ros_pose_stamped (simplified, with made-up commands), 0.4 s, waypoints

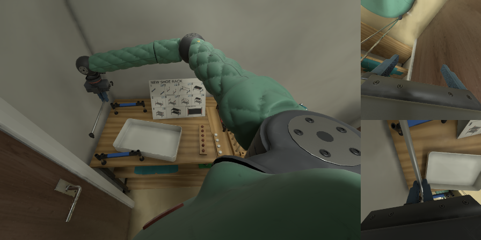R 877 -83 1102, -2 1 -100, -53 -85 0, 11. L 155 300 697, 49 -6 -87, 21 98 5, 110. Base. Head -38 50. Camera 119 -46 1655, 50 -40 -77, -62 -79 0
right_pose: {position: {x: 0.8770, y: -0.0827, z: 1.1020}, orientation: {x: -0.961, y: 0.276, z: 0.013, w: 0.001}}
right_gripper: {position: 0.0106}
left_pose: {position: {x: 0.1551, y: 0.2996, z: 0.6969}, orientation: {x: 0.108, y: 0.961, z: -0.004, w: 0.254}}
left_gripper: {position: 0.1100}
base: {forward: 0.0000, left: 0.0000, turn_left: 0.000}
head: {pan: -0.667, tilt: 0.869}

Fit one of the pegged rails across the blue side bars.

right_pose: {position: {x: 0.8972, y: -0.0534, z: 1.0073}, orientation: {x: -0.962, y: 0.274, z: 0.011, w: 0.002}}
right_gripper: {position: 0.0000}
left_pose: {position: {x: 0.1552, y: 0.2998, z: 0.6962}, orientation: {x: 0.108, y: 0.961, z: -0.003, w: 0.254}}
base: {forward: 0.0000, left: -0.0001, turn_left: 0.000}
head: {pan: -0.664, tilt: 0.869}
